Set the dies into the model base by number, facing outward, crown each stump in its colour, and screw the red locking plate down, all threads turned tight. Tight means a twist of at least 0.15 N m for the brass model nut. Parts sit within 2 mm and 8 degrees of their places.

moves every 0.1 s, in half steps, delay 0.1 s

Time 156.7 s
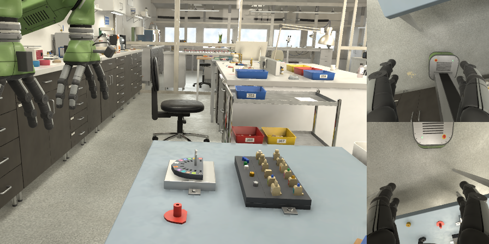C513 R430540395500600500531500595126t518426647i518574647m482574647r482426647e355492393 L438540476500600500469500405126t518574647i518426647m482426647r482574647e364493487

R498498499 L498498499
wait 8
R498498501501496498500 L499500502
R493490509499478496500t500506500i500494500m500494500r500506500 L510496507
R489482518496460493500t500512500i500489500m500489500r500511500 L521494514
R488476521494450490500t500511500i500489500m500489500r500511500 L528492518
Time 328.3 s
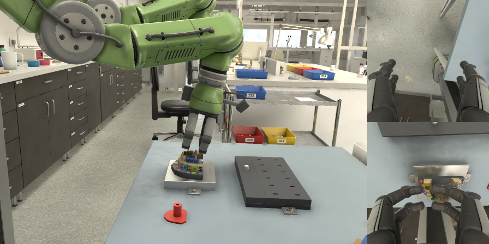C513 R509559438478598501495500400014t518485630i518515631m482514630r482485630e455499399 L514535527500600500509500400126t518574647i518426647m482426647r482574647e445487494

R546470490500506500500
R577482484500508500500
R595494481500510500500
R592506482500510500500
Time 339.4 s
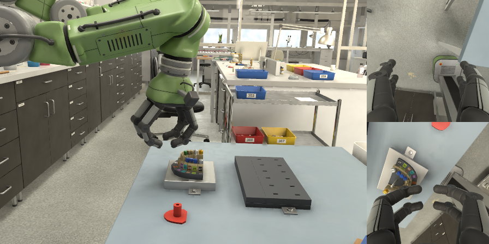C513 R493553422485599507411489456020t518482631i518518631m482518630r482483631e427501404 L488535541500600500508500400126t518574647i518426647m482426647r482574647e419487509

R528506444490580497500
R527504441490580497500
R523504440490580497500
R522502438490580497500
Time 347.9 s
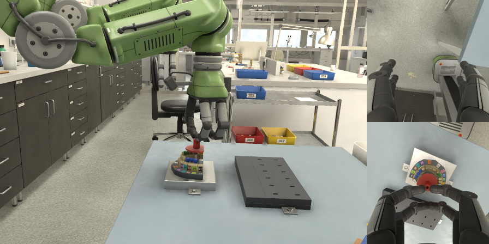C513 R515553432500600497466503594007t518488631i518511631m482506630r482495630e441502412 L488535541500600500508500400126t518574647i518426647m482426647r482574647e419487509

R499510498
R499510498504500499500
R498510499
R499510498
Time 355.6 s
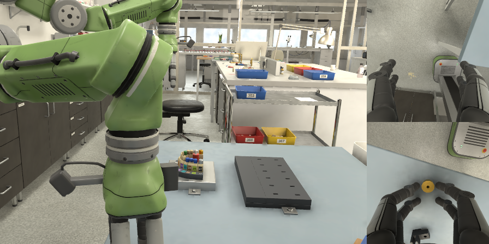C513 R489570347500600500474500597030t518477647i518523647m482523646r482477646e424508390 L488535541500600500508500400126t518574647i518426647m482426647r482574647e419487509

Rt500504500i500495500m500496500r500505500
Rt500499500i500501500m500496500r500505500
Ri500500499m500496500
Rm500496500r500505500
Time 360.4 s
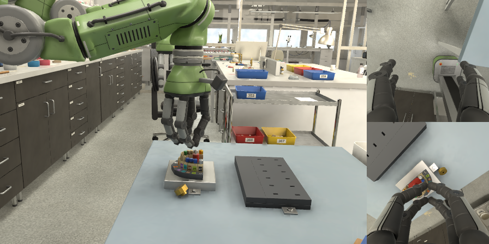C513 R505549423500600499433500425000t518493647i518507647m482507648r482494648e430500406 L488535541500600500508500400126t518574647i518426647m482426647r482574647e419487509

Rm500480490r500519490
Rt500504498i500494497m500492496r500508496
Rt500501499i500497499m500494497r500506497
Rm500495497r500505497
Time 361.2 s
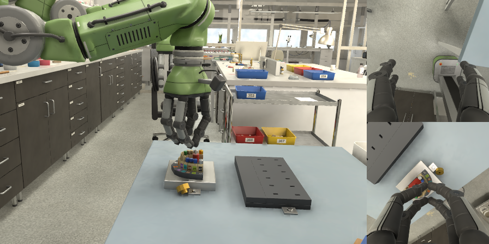C513 R505550423500600499426500433000t518492646i518507646m482507647r482493647e430501406 L488535541500600500508500400126t518574647i518426647m482426647r482574647e419487509

R502502494499572496500t500488500m500515500r500485500
R502502492498572493500i500507500
R502502492498572491500m500503500r500497500
R503502490499572489500
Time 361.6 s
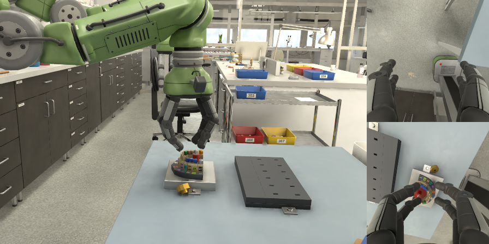C513 R506550422503600498403502477029t518477647i518523647m482523647r482477646e430503406 L488535541500600500508500400126t518574647i518426647m482426647r482574647e419487509

R503502488499572489500
R503500488499572487500m500499500r500501500
R503500488500572485500t500501500
R500502485501570484500
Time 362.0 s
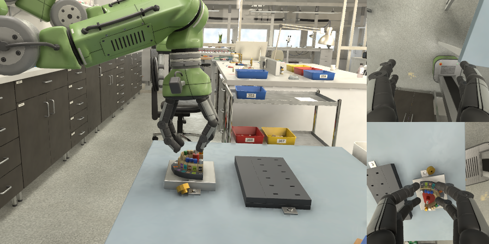C513 R507551420509599494405510528030t518477646i518523647m482524647r482476647e428505406 L488535541500600500508500400126t518574647i518426647m482426647r482574647e419487509

R501502484501570484500
R501502484503570482500
R501502484504572480500
R497504482506570479500
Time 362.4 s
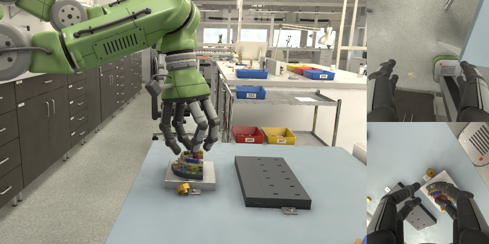C513 R508551417516598489431519570029t518478646i518523647m482523647r482477647e424507405 L488535541500600500508500400126t518574647i518426647m482426647r482574647e419487509

R497504482507570477500
R496506484508570477500
R496506484510568478500
R494506486513568477500
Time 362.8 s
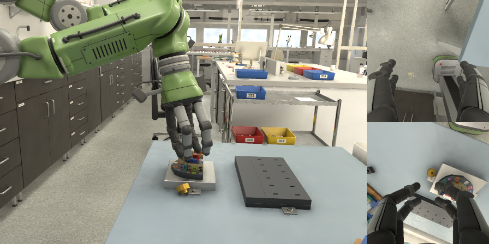C513 R508552413524596483477523595029t518478646i518523647m482523647r482477647e420509404 L488535541500600500508500400126t518574647i518426647m482426647r482574647e419487509

R494508486513568475500
R493508488513568475500
R491508487515568475500
R491508489517566476500
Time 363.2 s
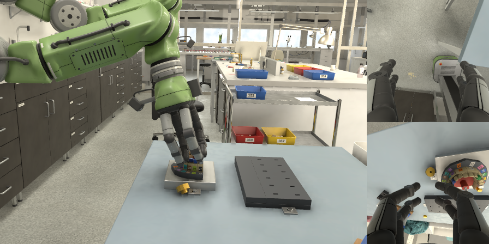C513 R507554410531593478527514595029t518478646i518523647m482523647r482477647e415511403 L488535541500600500508500400126t518574647i518426647m482426647r482574647e420487509

R491510489520566474500
R490510491522566475500
R488512492524566475500
R490512493524564475500
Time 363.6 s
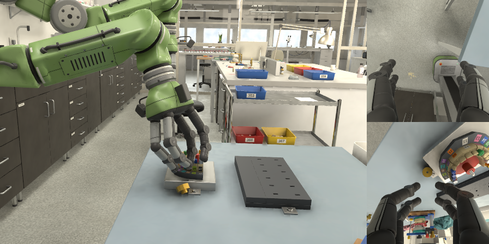C513 R505556408535590475568494573029t518478646i518523647m482523647r482477647e410512402 L488535541500600500508500400126t518574647i518426647m482426647r482574647e420487509

R490514493523560477500
R489512495522554481500
R490516497518544486500
R494520498510524493500
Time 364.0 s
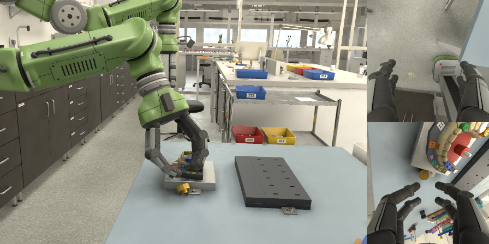C513 R504559407538588473589472536029t518478646i518523647m482523647r482477647e407512401 L488535541500600500508500400126t518574647i518426647m482426647r482574647e420487509

R496520499
R498512499
hold
hold
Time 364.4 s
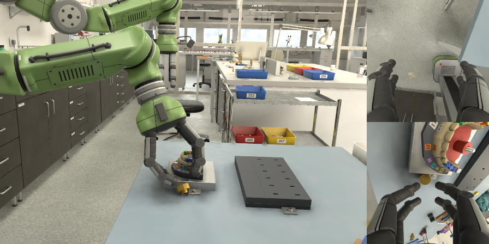C513 R503562407538588473591468525029t518478646i518523647m482523647r482477647e406513401 L488535541500600500508500400126t518574647i518426647m482426647r482574647e420487509

hold
hold
hold
R499498498
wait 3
R497508497505494504500
R495516495510490507500
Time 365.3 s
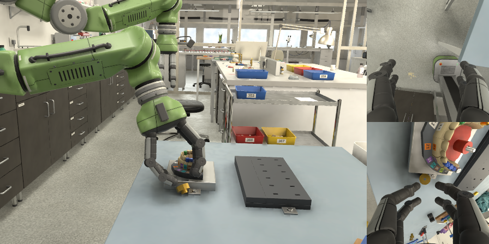C513 R503562407538588473591468525029t518478646i518523647m482523647r482477647e406513401 L488535541500600500508500400126t518574647i518426647m482426647r482574647e420487509

R497518497
R501516498
R502514501
R502512501
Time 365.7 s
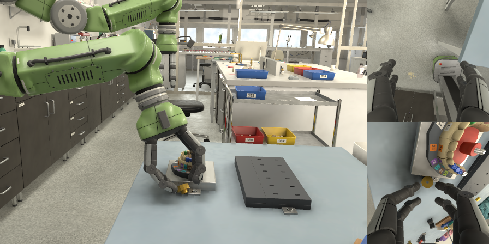C513 R503566406536591479591470528029t518478646i518523647m482523647r482477647e406513401 L488535541500600500508500400126t518574647i518426647m482426647r482574647e420487509

R502506501
R500504500
hold
hold
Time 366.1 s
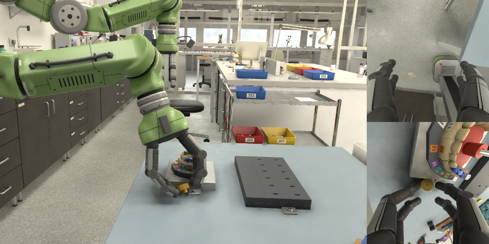C513 R504567407536591479591470528029t518478646i518523647m482523647r482477647e406513401 L488535541500600500508500400126t518574647i518426647m482426647r482574647e420487509

hold
Rt500504501i500494500m500495500r500505500
hold
Ri500494500m500495500r500505500
Rt500499500i500499499m500495500r500505500
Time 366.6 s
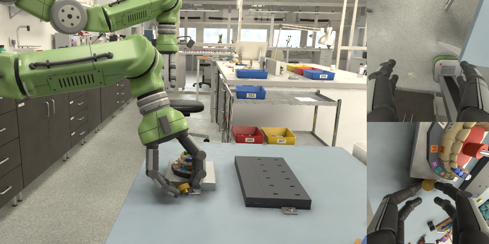C513 R504568407536591479591470528023t518481647i518520647m482520647r482480647e406513401 L488535541500600500508500400126t518574647i518426647m482426647r482574647e420487509

Rm500495500r500505500
Rm500495500r500505500
Rm500495500r500505500
Ri500499500m500495500r500505500
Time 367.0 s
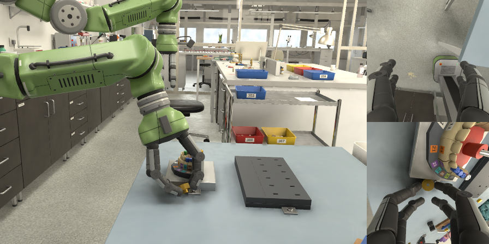C513 R504568407536591479591470528023t518481646i518520647m482514647r482485647e406513401 L488535541500600500508500400126t518574647i518426647m482426647r482574647e420487509

Rm500495500r500505500
Rm500495500r500505500
Rm500495500r500505500
Rt501500500i500498499m500499499r500501499
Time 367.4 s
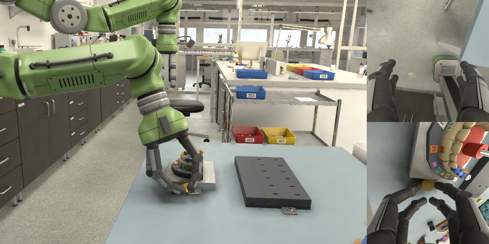C513 R504568407536591479591470528024t518481646i518521647m482509647r482491647e406513401 L488535541500600500508500400126t518574647i518426647m482426647r482574647e420487509

Rt500505498i500490497m500493496r500507496
Rt500510497i500483494m500486493r500514493
Rt500514495i500479492m500482491r500518491
Rm500483491
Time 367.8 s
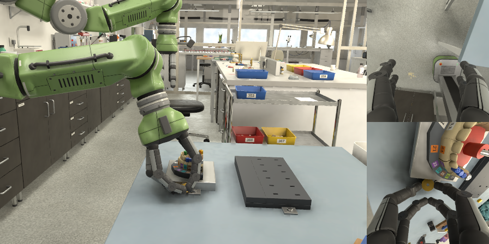C513 R504568407536591479591470528021t518482646i518519646m482506645r482494645e406513401 L488535541500600500508500400126t518574647i518426647m482426647r482574647e420487509

Rm500483491
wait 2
R498496499
R496492499
R494488498
R495484496499498502500
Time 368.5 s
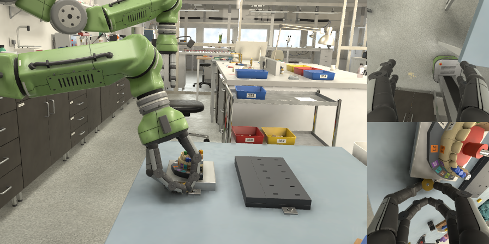C513 R503567407536591479591470528019t518483646i518518646m482505645r482495645e406513401 L488535541500600500508500400126t518574647i518426647m482426647r482574647e420487509

R498478493496486505500
R503476490492474508500
R508480488488462513500
R515486485486452521500
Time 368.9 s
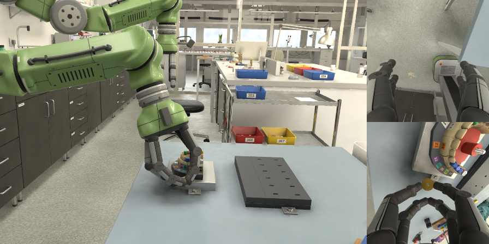C513 R503563406535591480589474537019t518483646i518518646m482505645r482495645e406512401 L488535541500600500508500400126t518574647i518426647m482426647r482574647e420487509

R519490485488448528500
R521492485491446531500
R519498485495446532500
R519500485497444532500
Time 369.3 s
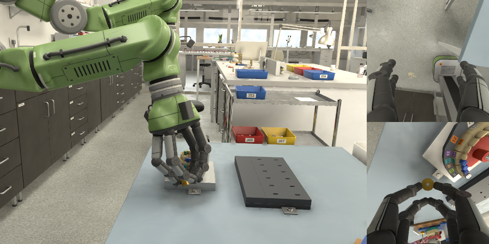C513 R507561403525595483573492568019t518483646i518518646m482505645r482495645e415512402 L488535541500600500508500400126t518574647i518426647m482426647r482574647e420487509

R518502486501444534500
R518502486503442534500
R518504488505442533500
R518504488506444529500
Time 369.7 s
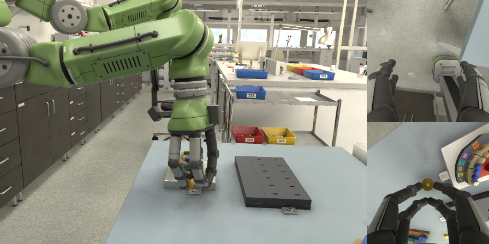C513 R510562400508599490541506591019t518483646i518518646m482505645r482495645e429508402 L488535541500600500508500400126t518574647i518426647m482426647r482574647e419487509

R513506489507444525500
R511508491509444519500
R507512496508444515500
R502516501507450510500
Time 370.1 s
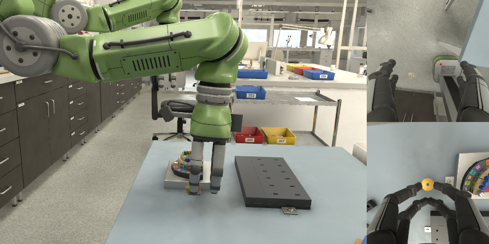C513 R513564398492600495502505600019t518483646i518518646m482505645r482495645e441504401 L488535541500600500508500400126t518574647i518426647m482426647r482574647e419487509

R498516501505466505500
R498514501504482501500
R498510501
hold
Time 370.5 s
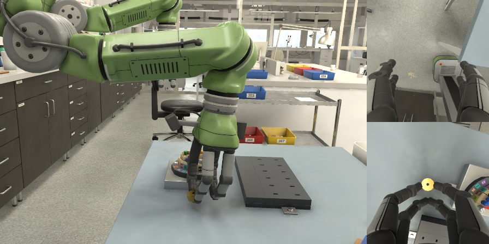C513 R514567398488599497476500597019t518483646i518518646m482505645r482495645e444503401 L488535541500600500508500400126t518574647i518426647m482426647r482574647e419487509

hold
hold
R498500499
R498504499
R498506499
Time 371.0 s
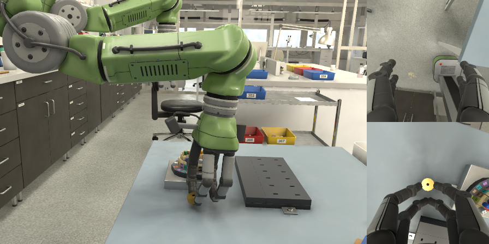C513 R514568399488599497475500597019t518483646i518518646m482505645r482495645e444503401 L488535541500600500508500400126t518574647i518426647m482426647r482574647e419487509

R498506499
hold
hold
Ri501481493
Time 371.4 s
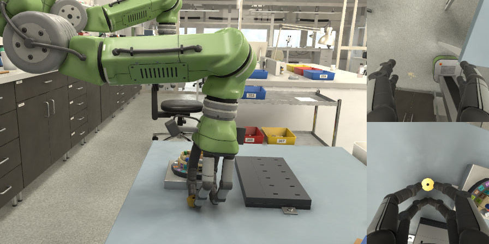C513 R514569399488599497475500597019t518483646i518518646m482505645r482495645e444503401 L488535541500600500508500400126t518574647i518426647m482426647r482574647e419487509

hold
Rt500510496i501486495m500487494r500513494
Rt500504499i500495499m500495498r500504498
Rt500499500i500501500m500501500r500499500
Rt500499500i500501500m500501500r500499500
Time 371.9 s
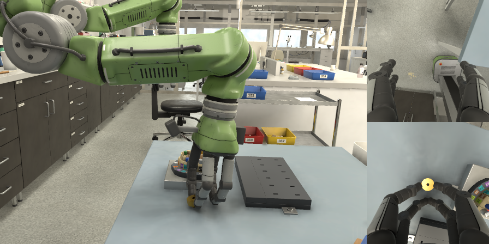C513 R514569399488599497475500597020t518482646i518519646m482506645r482494645e444503401 L488535541500600500508500400126t518574647i518426647m482426647r482574647e419487509

Rt500498500i500501500m500502500r500499500
Rt500498500i500502500m500502500r500498500
Rt500494500i500505500m500507500r500493500
Rt500493500i500507500m500515501r500485501
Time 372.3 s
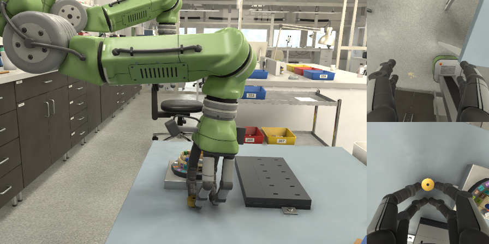C513 R514569399488599497475500597025t518480646i518521647m482508646r482492646e444503401 L488535541500600500508500400126t518574647i518426647m482426647r482574647e419487509

Rt500495500i500504500
Rt500499500i500501500r500490501
Rt500502500i500498500m500505500r500495500
hold
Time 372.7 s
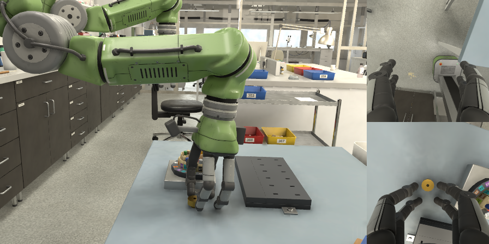C513 R514569399488599497475500597036t518474646i518526647m482521647r482479647e444503401 L488535541500600500508500400126t518574647i518426647m482426647r482574647e419487509

Rt500502500
hold
hold
R497500497500510494500
R497500495501520490500
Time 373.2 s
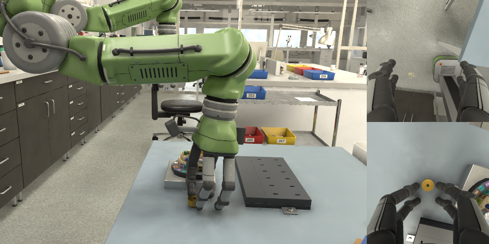C513 R514569399489599497476500597032t518476646i518524647m482524647r482476647e444503401 L488535541500600500508500400126t518574647i518426647m482426647r482574647e419487509

R495500495502526486500
R495498495502526486500
R495500496503522488500
R497500495502516492500
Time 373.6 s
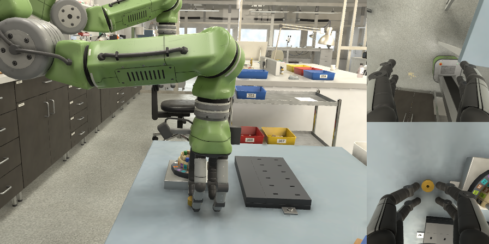C513 R514570398497600499493501600032t518476646i518524647m482524647r482476647e438505400 L488535541500600500508500400126t518574647i518426647m482426647r482574647e419487509

R497500497501510496500
hold
hold
hold
Rt500504500i500495500m500495500r500505500
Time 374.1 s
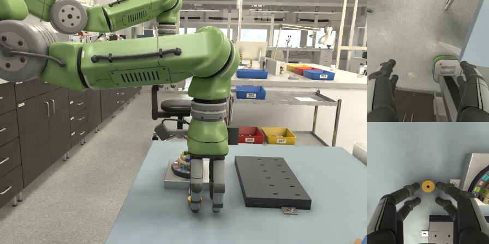C513 R513570397500600500499500600032t518476646i518524647m482524647r482476647e436506400 L488535541500600500508500400126t518574647i518426647m482426647r482574647e419487509

hold
Rt500504500i500494500m500495500r500505500
Rt500504500i500494500m500495500r500505500
Rt500504500i500498500m500495500r500505500
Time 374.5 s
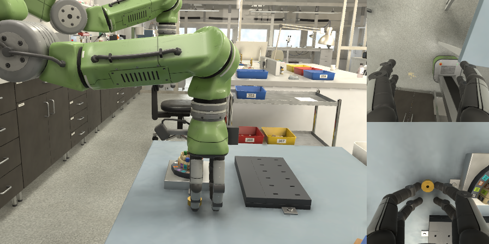C513 R513570397500600500499500600024t518480646i518520647m482519647r482481647e436506400 L488535541500600500508500400126t518574647i518426647m482426647r482574647e419487509

Rt500499500i500500499m500495500r500505500
Rt500499500i500500499m500495500r500505500
Rm500495500r500505500
Rm500495500r500505500
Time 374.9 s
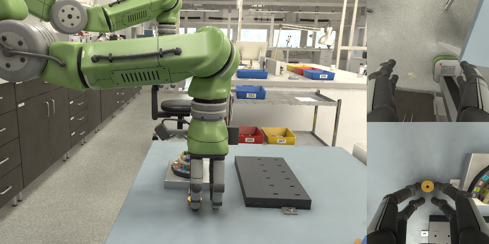C513 R513570397500600500499500600024t518480647i518520647m482513647r482487647e436506400 L488535541500600500508500400126t518574647i518426647m482426647r482574647e419487509

Rm500495500r500505500
Rm500495500r500505500
Rm500495500r500505500
Rt500504499i500496499m500496498r500504498
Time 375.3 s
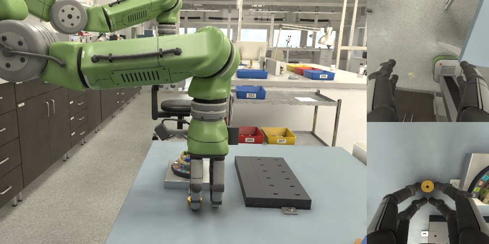C513 R513570397500600500499500600024t518480647i518520647m482508647r482492647e436506400 L488535541500600500508500400126t518574647i518426647m482426647r482574647e419487509

Rt500509497i500488496m500490495r500510495
Rt500514495i500481493m500483491r500516491
Rt500514495i500480492m500483491r500517491
Rt500514495i500480492m500482491r500518491
hold
Ri500480492
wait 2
R498482499
R498464501500494500500
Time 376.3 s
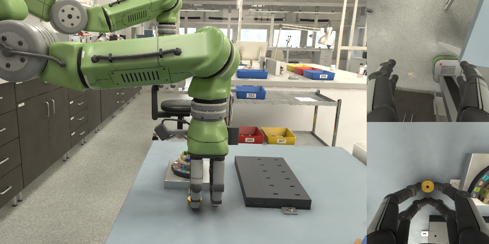C513 R513570397500600500499500600020t518482646i518518646m482505646r482495646e436506400 L488535541500600500508500400126t518574647i518426647m482426647r482574647e419487509

R499450504500470500500
R497446510500440500500
R496444515500422500500
R494448521500418500500
